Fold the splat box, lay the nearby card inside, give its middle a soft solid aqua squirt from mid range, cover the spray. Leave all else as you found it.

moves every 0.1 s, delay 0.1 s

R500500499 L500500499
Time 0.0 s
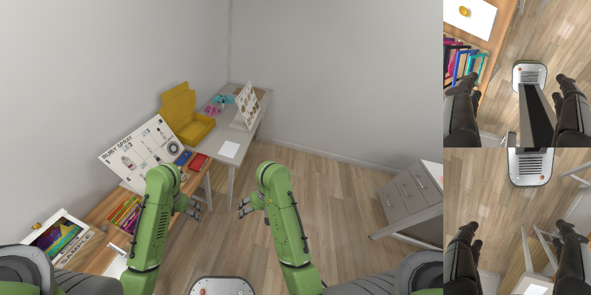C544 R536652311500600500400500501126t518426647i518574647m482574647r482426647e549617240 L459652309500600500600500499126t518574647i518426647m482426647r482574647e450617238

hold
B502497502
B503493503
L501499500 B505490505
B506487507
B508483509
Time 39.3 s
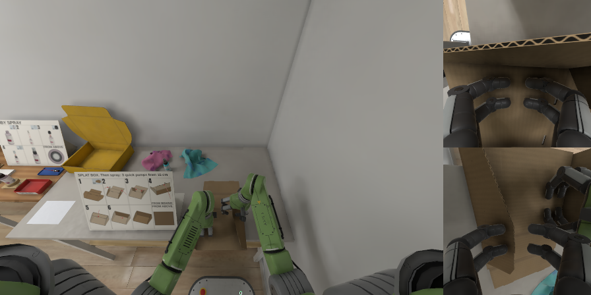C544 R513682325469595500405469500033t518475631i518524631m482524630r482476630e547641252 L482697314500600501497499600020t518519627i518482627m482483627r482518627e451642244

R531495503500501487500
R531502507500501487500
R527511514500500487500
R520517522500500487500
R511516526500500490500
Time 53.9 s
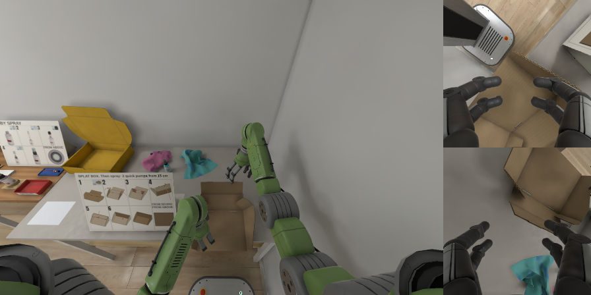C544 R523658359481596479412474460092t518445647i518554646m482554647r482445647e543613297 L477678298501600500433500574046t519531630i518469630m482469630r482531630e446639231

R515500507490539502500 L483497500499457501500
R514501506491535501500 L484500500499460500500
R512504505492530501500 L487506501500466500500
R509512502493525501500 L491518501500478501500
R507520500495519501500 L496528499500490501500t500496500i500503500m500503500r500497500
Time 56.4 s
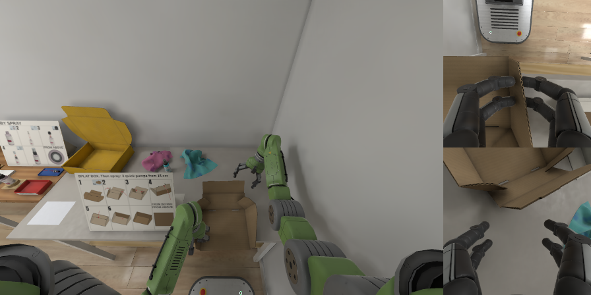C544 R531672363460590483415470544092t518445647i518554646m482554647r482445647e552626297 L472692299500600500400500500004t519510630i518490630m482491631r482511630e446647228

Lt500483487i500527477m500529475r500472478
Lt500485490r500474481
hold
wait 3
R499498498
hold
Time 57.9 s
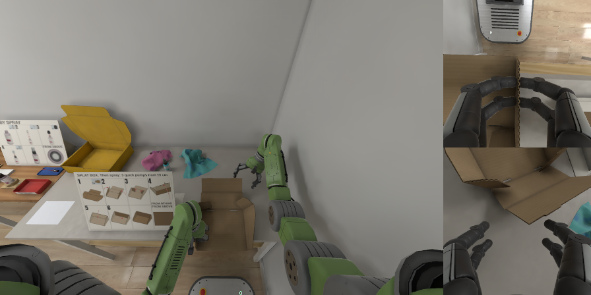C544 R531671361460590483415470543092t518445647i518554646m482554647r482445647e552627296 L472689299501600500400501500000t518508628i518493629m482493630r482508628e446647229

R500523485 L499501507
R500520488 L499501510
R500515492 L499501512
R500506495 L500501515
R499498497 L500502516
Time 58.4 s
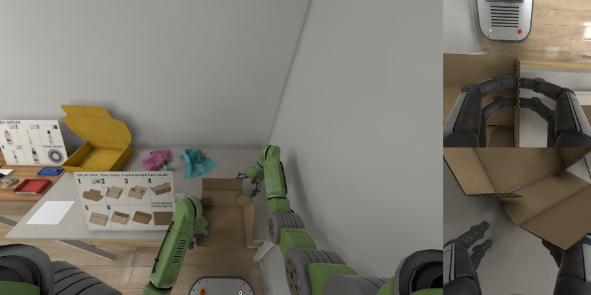C544 R531682355460590483415470544093t518445647i518554646m482554647r482445647e552634289 L472690304501600500400501501000t518508628i518493629m482493630r482508628e448648233

R498494499 L500502517i500526475m500529473r500475483
R497493500 L499502517
R496492500 L499502518
R494492500 L499502517
R491494502i500499501 L500502516
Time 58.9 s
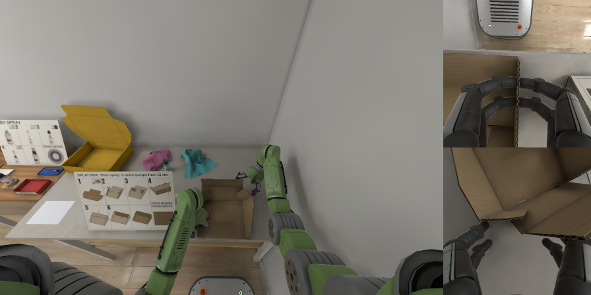C544 R530679355460590483415470544093t518445647i518555646m482554647r482445647e552633289 L472690313500600500400500501000t518508628i518493629m482493630r482508628e450648242

R488495503 L500502514
R485495503t501501500 L500502512r500475485
R483495503 L499502509
R484494500 L499503506
R487493496 L500503504
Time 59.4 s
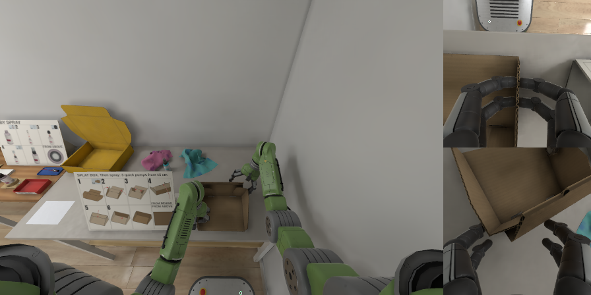C544 R524677356460590483415471544093t519445647i518554647m482554647r482445647e549632291 L472690319500600500400500501000t518508628i518493629m482493630r482508628e452648248

R492492490 L500503502
R496491486t500501499
R499495483499500500500
R499499483498500500500i500499499
R498506486497500500500t500502500 Lt501486491i500527474m500529472r500476486
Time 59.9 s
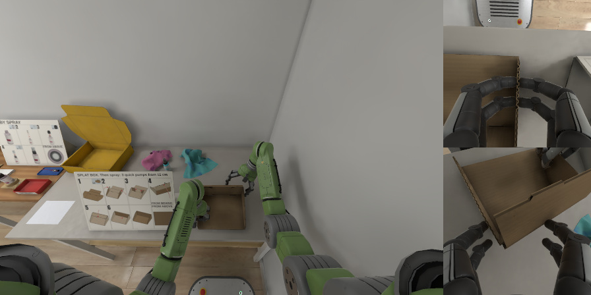C544 R521673352460590483415471544094t519445646i518555647m482554647r482445647e548634287 L472690321500600501400500500000t518508628i518493629m482493630r482508628e452648249

R497511489
R497515493503497499500t500502501
R497516496508494498500
R497513499510492497500i500497501
R497509503510491496500
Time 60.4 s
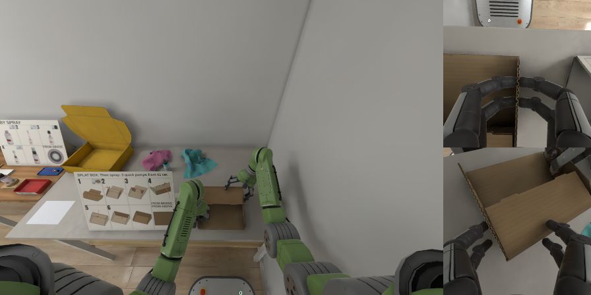C544 R520678347461591485413470539095t519446646i518557645m482554647r482445647e547638282 L472690321500600501400500501000t519508628i518493629m482493630r482508628e452648249

R497507505510490495500i500495502
R498506506510490494500i500495502
R498505506511490493500i500495501
R498505506511490492500t500499500i500495501
R498506505509491491500
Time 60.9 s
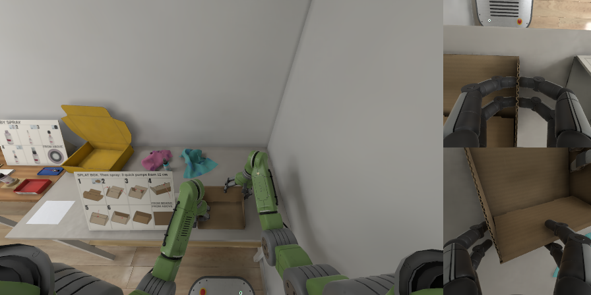C544 R519681350470595495406471518091t519447647i518554647m482554647r482445647e545640278 L472690321500600501400500500000t519508628i518493629m482493630r482508628e452648249

R497507505508491489500 Li500527473m500529471r500476487
R497508505507493488500i500498500
R497507504507495488500i500499500
R498506502508498488500i500500501
R499507502510500488500i500500501
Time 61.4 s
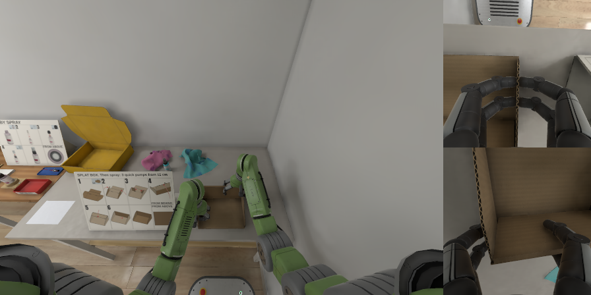C544 R518684352487599506401487500091t519446647i518553646m482554647r482445647e542641276 L472690321500600501400500500000t519508628i518493629m482494630r482508629e452648249

R499511502512502490500
R499514502513503493500m500502500
R499513501510502495500
R500508500507501496500i500497501
hold
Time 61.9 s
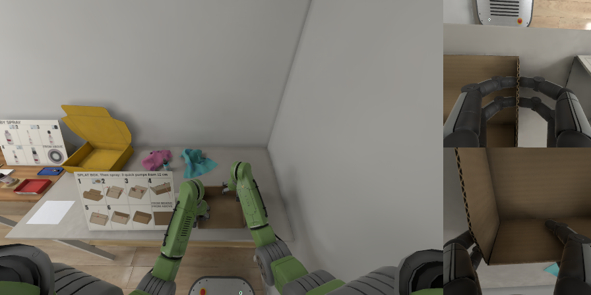C544 R518686354497598522400497500092t519446647i518554647m482555646r482445647e541644269 L472690321500600501400500500000t519508628i518493629m482494630r482508629e452648249

Rm500499500
Ri500497501
Rm500498500
L500500500500500500500
Ri500497500 Li500527472m500528470r500476487
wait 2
L500500499500500500500
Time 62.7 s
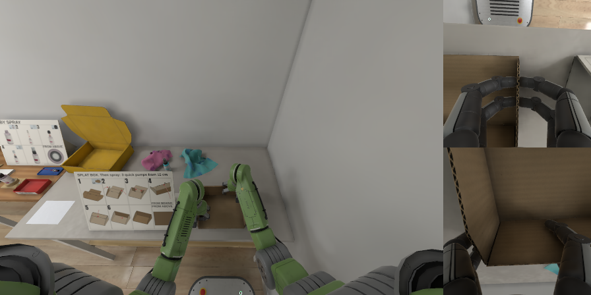C544 R518686354498597525400498500092t519446647i518554647m482555646r482445647e541645268 L472690321500600502400500500000t519508628i518494629m482494630r482508629e453648249

Rm500498501
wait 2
Lt500487492i500526475m500528473r500477488
Lt500493496i500515488m500516487r500488495
Ri500497500 L500502498499500500500t500501500i500501500m500501500r500499500
L500503498498501500500i500499500m500499500r500501500
Lt500502500i500498500m500498500
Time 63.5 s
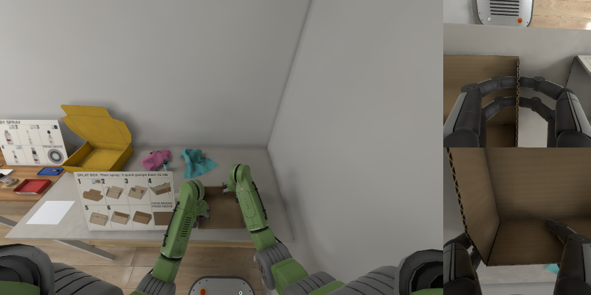C544 R518686354499597525400498500092t519446647i518554646m482555647r482445647e541645267 L472690321500600501400500500000t519509628i518493630m482494630r482509629e452648249

Lt500502500i500498500m500498500r500502500
Lt500504500i500497500m500497500r500503500
Lt500509501i500488500m500488500r500510500
Ri500497501 Lt500513502i500485501m500485500r500513501
Rm500498500 Lt499509501
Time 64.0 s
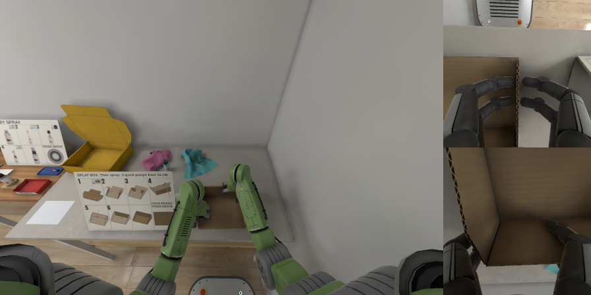C544 R518686354499597525400498500092t519446647i518554646m482554647r482445647e541645267 L472690321500600500400500500015t519516629i518485630m482485630r482516629e453648249

Lt499505501i500494501
hold
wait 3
L500499499
hold
L500497499
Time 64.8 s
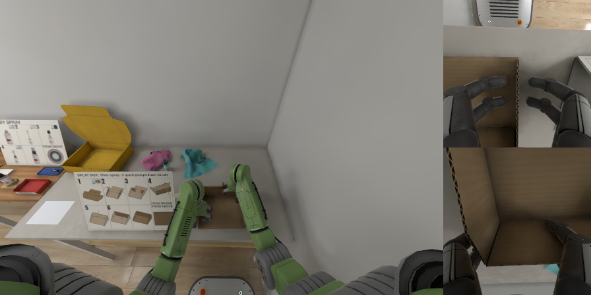C544 R518686354499597525400498500092t519446647i518554647m482554646r482445647e541645267 L472690321500600500400500500031t518524631i518477631m482476630r482524630e453648249

L500496499
Rm500499501 L500490499
L500482499
L501474501
Re500502498 L503469505e503482511
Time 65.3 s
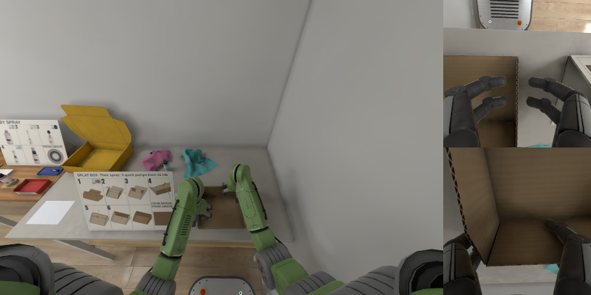C544 R518686354499597525400498500092t519446647i518554647m482555647r482445647e541645267 L472685320500600500400500500031t518524631i518477631m482476630r482524630e453647249

Re500503498 L510468514e506474519
Re500503498 L518471526e510471530
Re500503498 L520479535e513475537
Rm500498500 L517488539e513481538
Ri500498500e500501498 L513495541e511485537
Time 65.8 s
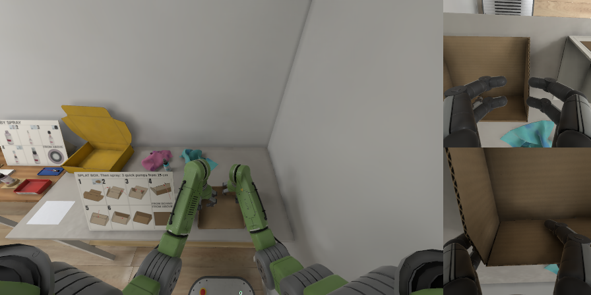C544 R518687354499597525400499501092t519446647i518554647m482555647r482445647e541646267 L479672333500600499400500501031t518524631i518477631m482476630r482524630e457636261

L511499542e511487538
Rm500498500 L507504531e507493527
L503509514
L501512502
L500511498
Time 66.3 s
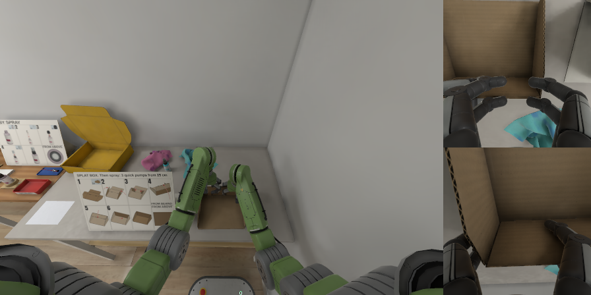C545 R518686354499597525400499500092t519446647i518554647m482554646r482445647e541646267 L483673347500600499400500500031t518524631i518476631m482476630r482524630e461630276

R500502497498500498500 L499510499
R500502497495500499500 L499513499
R500503498493499499500i500499500 L499513499m500500502r500500502
R500503498493499499500i500501500 Lr500500503
R500503499495499499500 L499512498m500499504r500500504
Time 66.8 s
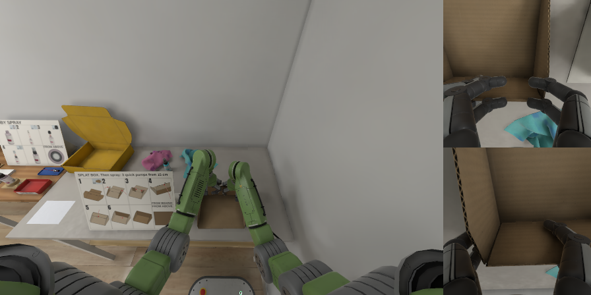C544 R518687354500599517400500501091t519446647i518552647m482554646r482445647e540644273 L483675349500600502400500501031t518524631i518476631m482476628r482524628e461632276

R500503499497499500500i500502500 Lm500499505r500500505
Rm500499501e499494501
R500502498499500499500 Lr500500506
Lm500498506
hold
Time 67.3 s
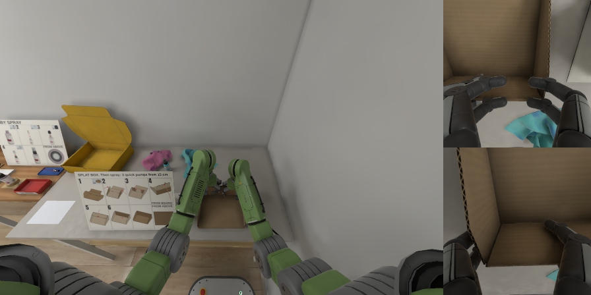C544 R518687354500599514400500501092t519446647i518554647m482555647r482445647e539644274 L483675349500600503400500500031t518524631i518476631m482477629r482524629e461632276

Rm500498500 Lr500501506
R500502500503499500500 L499511497
R500501500507499500500 L499507497
R500501499510499500500 L499503497m500497505
R500500499510499499500 L499500498m500497504r500502504
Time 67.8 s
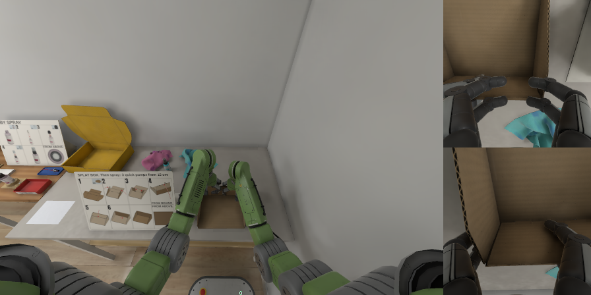C544 R518686354500598521400499501092t519446647i518554647m482554647r482445647e540645271 L483674348500600502400500500031t518524631i518476631m482477631r482523631e461632276

R500500498507500499500 L500499498
Lm500497502r500503502
R500501498501500500500 Lm500497501r500503501
R500502498499499500500 Lm500498500r500502500
Rm500501500 Lm500498499r500502499
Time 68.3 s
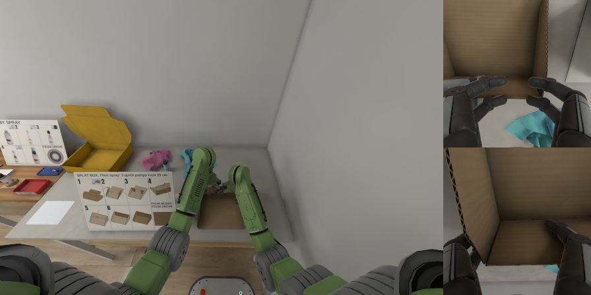C544 R518686354500596527400500501092t519446647i518554647m482553647r482445647e541647266 L483673347500600501400500501031t518524631i518476631m482476634r482524634e461631276

L499502499
L499505499m500499499r500502499
L499509499m500499499r500501499
R500502498498500499500 L499514498m500500499r500501499
R500502498495500500500m500499500 L499518499
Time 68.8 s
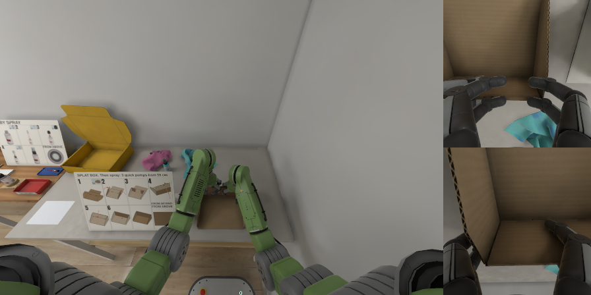C544 R518687354500597526400500500092t519446647i518554647m482554647r482445647e541646267 L483675348500600501400500500031t518524631i518476631m482475630r482525630e461631276

R500502498493499500500 L499518499
R500503499492499500500 Lr500500504
R500502500494499500500 Lm500500505r500500505
R500502500496499500500 Lr500500506
Lm500500506
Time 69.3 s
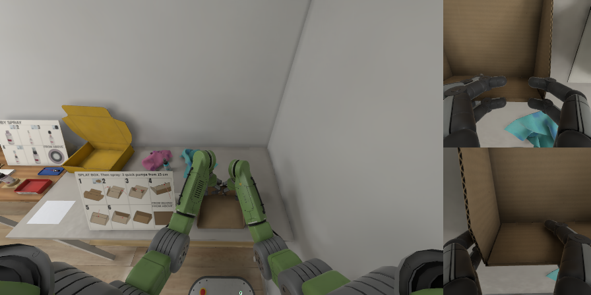C544 R518687354499599515400499500092t519446647i518554647m482554646r482445647e539644274 L483676349500600503400500500031t518524631i518476631m482475627r482525627e461633276

Lm500500506r500499507
R500502499500500499500 Lm500500506r500499507
Lm500500506r500499507
Lm500500506r500499507
R500499500495499500500 L499509497m500500506
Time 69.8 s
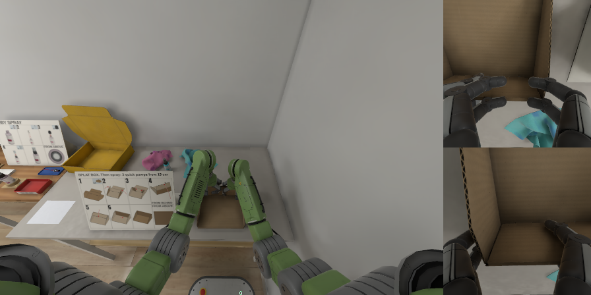C544 R518687354500599514400500501092t519446647i518554647m482554646r482445647e539644274 L483675349500600504400500500031t518524631i518476631m482475629r482525629e461633277

R501494500489499500500 L499496497
R504481500489500500500 L496482493499502500500m500500505
R507464500493500500500 L491469485504505501500
R509458497 L490468475506511501500m500501498r500500498
R509460495 L491480468504517502500m500501496r500500496
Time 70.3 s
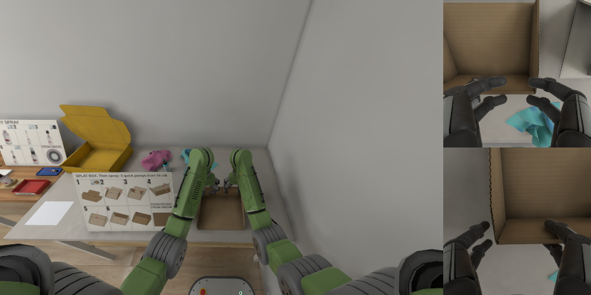C545 R520677351500600501400500500092t519446647i518554647m482554647r482445647e539639278 L481666343500600506400499505031t518524631i518476631m482476635r482524635e460630270

R509466494m500501500 L492491465502521502500m500500496r500500496
R509474485499500500500 L492497460501527503500
R508483471 L491499453501532504500
R508491456 L491499448501536504500
R507496447e511490450 L490498446501537504500e490499470
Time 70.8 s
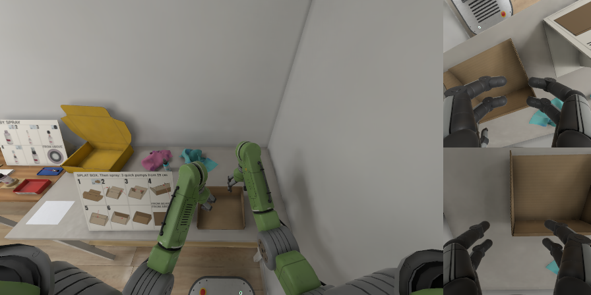C545 R525664344500600501400500500092t519446647i518554647m482554647r482445647e541630275 L476663324499599511413494549031t518524631i518476631m482476631r482524631e454630252

R507499443 L490498445502536504500
R507500444 L491499448503534504500
R507502448 L493500465501524503500
R506501454 L497500486
R504502468
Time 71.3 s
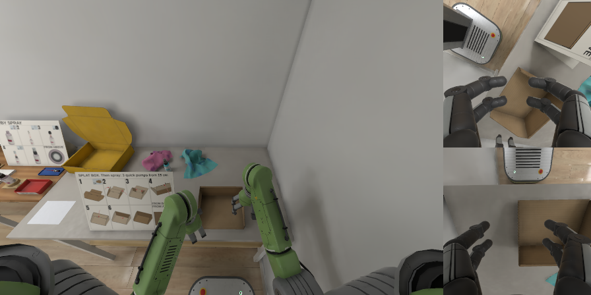C544 R529664317500600502400500500092t519446647i518554647m482554647r482445647e547630250 L472663303501599515451487586031t518524631i518476631m482476631r482524631e445632229

R502502482
R501501493
hold
hold
hold
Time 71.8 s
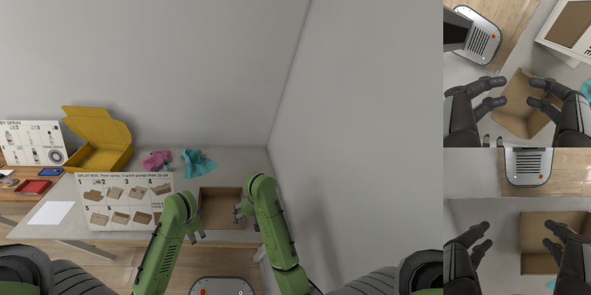C544 R529664310500600501400500500092t519446647i518554647m482554647r482445647e549630241 L472663302500599514451488586031t518524631i518476631m482476631r482524631e445632228

hold
hold
R500501499
L501501499
hold
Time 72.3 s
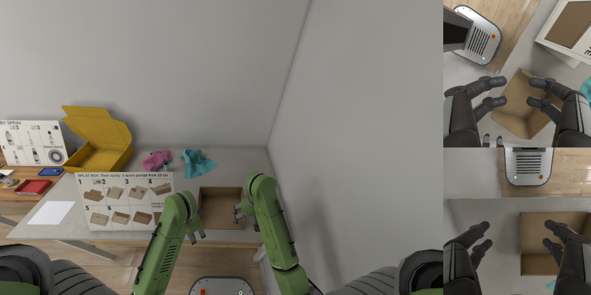C544 R529664310500600500400500500092t519446647i518554647m482554647r482445647e549630241 L472663302500599514451488586031t518524631i518476631m482476631r482524631e445632228

L500500499
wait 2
B499502500
B498507500
R500500499 B497513500
B496518500
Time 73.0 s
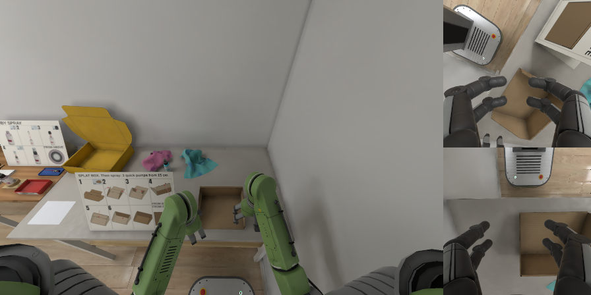C544 R529664310499600500400499500092t519446647i518554647m482554647r482445647e548630240 L471663302500599514451488586031t518524631i518476631m482476631r482524631e444632228

B494523500
B492529500
B491534500
B490539501
B489543501
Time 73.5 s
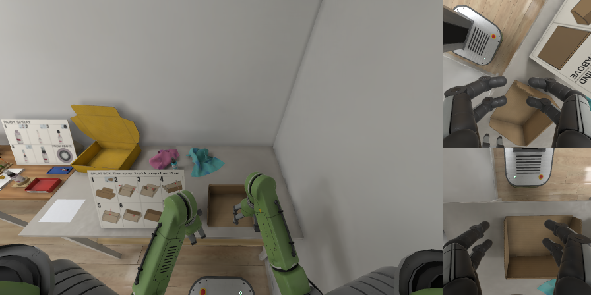C544 R529664310500600500400500500092t519446647i518554647m482554647r482445647e548630240 L471663302500599514451488586031t518524631i518476631m482476631r482524631e444632228

B488547500
B487551500
B486555500
B485558501
B484561501
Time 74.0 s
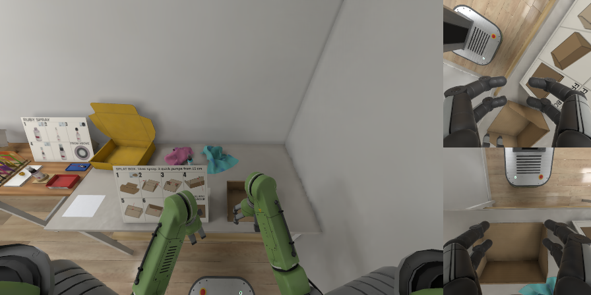C544 R529664310500600500400500500092t519446647i518554647m482554647r482445647e548630240 L472663302500599514451488586031t518524631i518476631m482476631r482524631e444632228

B483565501
B483567500
B483568500
B482569500
B482570501
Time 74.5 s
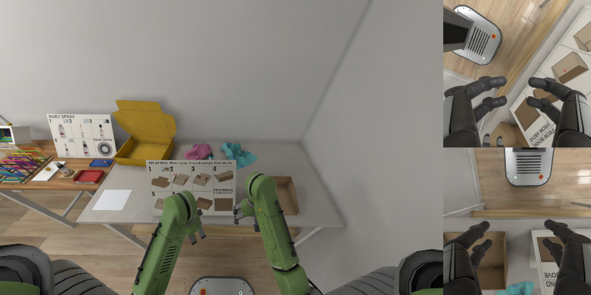C544 R529664310500600500400500500092t519446647i518554647m482554647r482445647e549630241 L472663302500599514451488586031t518524631i518476631m482476631r482524631e445632228

B482570501
B482571501
B482570500
B482569500
B482568500
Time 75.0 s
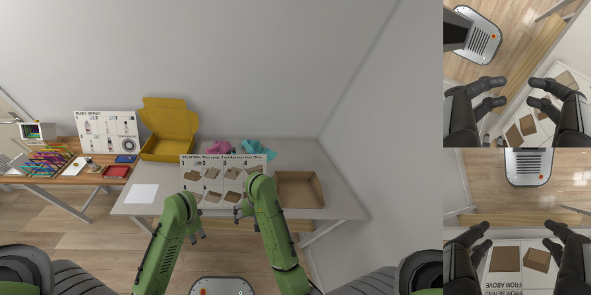C544 R529664310500600500400500500092t519446647i518554647m482554647r482445647e549630241 L472663302500599514451488586031t518524631i518476631m482476631r482524631e445632228

B483567501
B484565501
B484562500
B485558500
B486555500
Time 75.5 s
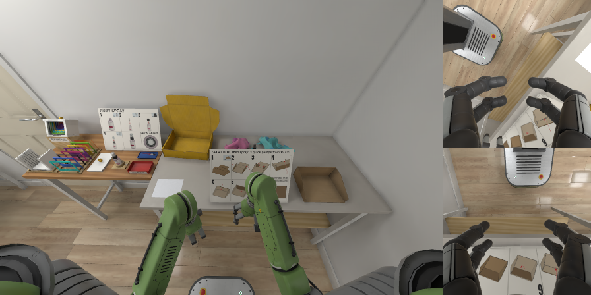C544 R530664310500600500400500500092t519446647i518554647m482554647r482445647e547630240 L472663302500599514451488586031t518524631i518476631m482476631r482524631e443632227

B487552501
B487548501
B488544500
B490539500
B492534500
